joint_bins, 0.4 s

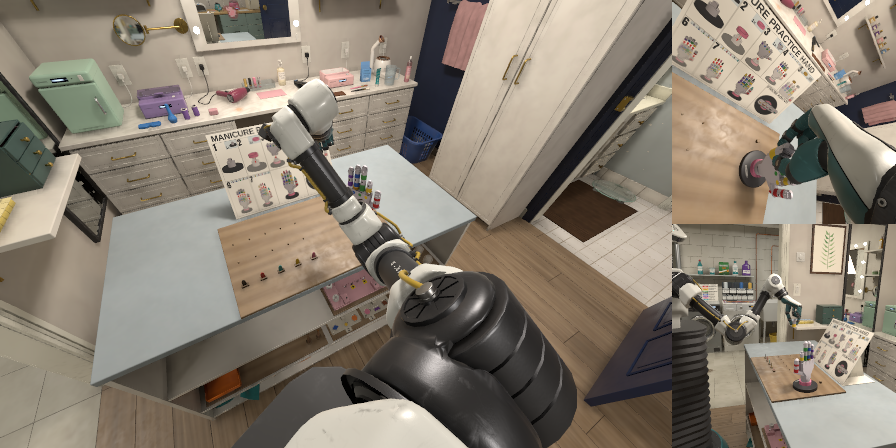R joints 35 34 108 6 -113 20, 472 -469 297, -11 -19 -98, 85 -53 1, 3, tips 15 35 124, 17 61 125, 7 45 62, -10 42 56, -22 42 51. Torso joints 375. Base. Head -48 46. Camera 56 -65 677, 45 -51 -73, -74 -67 1

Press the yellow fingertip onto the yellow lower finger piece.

91 211 125 193 145 226 0 128 128 128 128 128 128 128 128 128 128 128 128 128 128 128 128 128 128 128 128 128
